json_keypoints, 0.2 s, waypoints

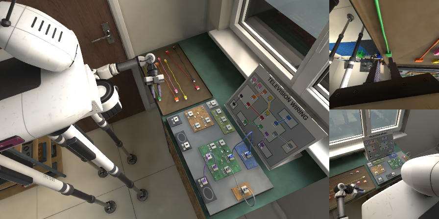R 495 150 41, -18 -69 -71, 97 -1 -23, 26. Base. Camera 377 -591 1006, 11 54 -83, 93 -36 -11
{"arm": {"points": [516.7, 232.0, 125.9, 473.2, 150.1, 46.4, 517.8, 149.5, 35.8]}, "base": [0.0, 0.0, 0.000]}

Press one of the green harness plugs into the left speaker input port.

{"arm": {"points": [522.5, 230.0, 126.9, 466.6, 148.9, 54.6, 509.0, 148.4, 37.0]}}
